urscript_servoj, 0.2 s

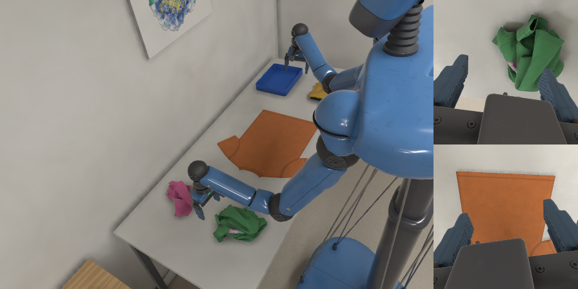R joints 33 44 78 -1 -113 42, 580 -536 1136, 12 -9 -99, -96 -26 -9, 94. L joints 14 20 95 0 -115 -14, 527 331 1007, 0 -1 -100, 0 -100 1, 94. Torso joints 793. Base. Camera -115 844 2086, 52 -52 -68, -79 -59 -16
servoj([0.5722, 0.7597, 1.3602, -0.0100, -1.9778, 0.7311]) # right
rq_move(0) # right
servoj([0.2412, 0.3493, 1.6616, 0.0007, -2.0101, -0.2407]) # left
rq_move(0) # left
set_torso([0.793])
set_base([0.000, 0.000, 0.0000])

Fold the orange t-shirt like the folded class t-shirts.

servoj([0.5757, 0.7631, 1.3494, -0.0075, -1.9726, 0.7289]) # right
servoj([0.2360, 0.3492, 1.6633, -0.0022, -2.0116, -0.2369]) # left
set_base([0.015, -0.040, 0.0065])
